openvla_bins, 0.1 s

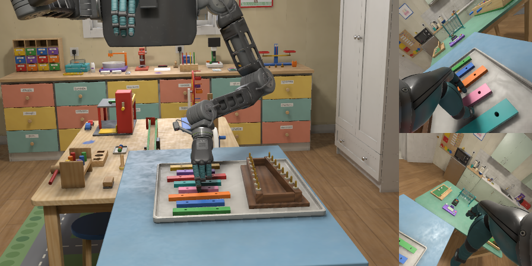R -169 -251 1268, 2 97 24, 6 24 -97, 96, tips 15 -12 123, 21 106 124, 4 106 125, -13 107 122. L -1 155 1557, 3 97 24, -1 -24 97, 25, tips 15 -19 124, 16 -74 126, 6 -43 75, -10 -40 66. Camera 555, -2 -97 -24

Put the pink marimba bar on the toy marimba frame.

128 128 128 128 128 128 255 128 128 128 128 128 128 128 128 128 128 128 128 128 130 129 128 128 128 64 128 128 128 128 128 128 128 128 128 128 128 128
